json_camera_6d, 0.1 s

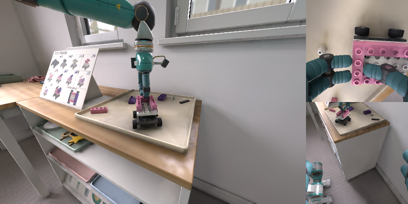R 402 -52 -98, -51 23 83, 78 -28 56, 126, tips 0 -75 146, 12 74 147, -12 74 147. L -29 -19 375, 0 93 37, 16 37 -92, 14, tips 0 17 130, 12 -14 130, -12 -14 131. Base. Head 38 22. Camera 209, 0 -93 -37
{"right": {"position": [0.402, -0.052, -0.098], "rotation": [-0.356, -0.934, 0.037, 0.782, -0.276, 0.559], "gripper": 0.126, "thumb": [0.000, -0.075, 0.146], "index": [0.012, 0.074, 0.147], "middle": [-0.012, 0.074, 0.147]}, "left": {"position": [-0.029, -0.019, 0.375], "rotation": [0.987, -0.057, 0.152, 0.163, 0.368, -0.915], "gripper": 0.014, "thumb": [0.000, 0.017, 0.130], "index": [0.012, -0.014, 0.130], "middle": [-0.012, -0.014, 0.131]}, "base": [0.000, 0.000, 0.000], "head": [0.664, 0.384]}

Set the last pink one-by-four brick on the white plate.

{"right": {"position": [0.402, -0.052, -0.098], "rotation": [-0.356, -0.934, 0.037, 0.782, -0.276, 0.559], "gripper": 0.126, "thumb": [0.000, -0.075, 0.146], "index": [0.012, 0.074, 0.147], "middle": [-0.012, 0.074, 0.147]}, "left": {"position": [-0.031, -0.027, 0.373], "rotation": [0.987, -0.057, 0.152, 0.163, 0.368, -0.915], "gripper": 0.021, "thumb": [0.000, 0.020, 0.129], "index": [0.012, -0.018, 0.130], "middle": [-0.012, -0.018, 0.131]}, "base": [0.000, 0.000, 0.000], "head": [0.664, 0.384]}
